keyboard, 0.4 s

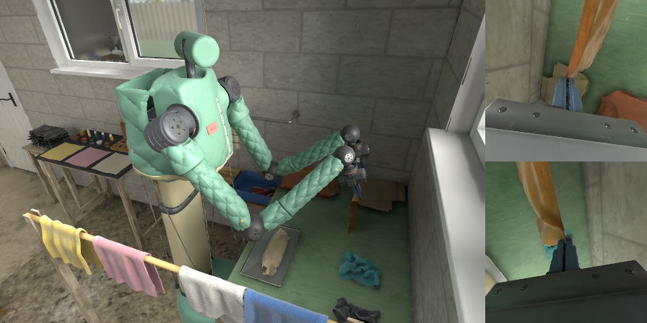R 474 862 1050, 38 91 -17, 83 -42 -36, 2. L 562 862 1250, 39 91 -17, -83 42 36, 3. Base. Camera 1974, -3 53 85, 100 6 0

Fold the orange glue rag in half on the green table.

R> z2
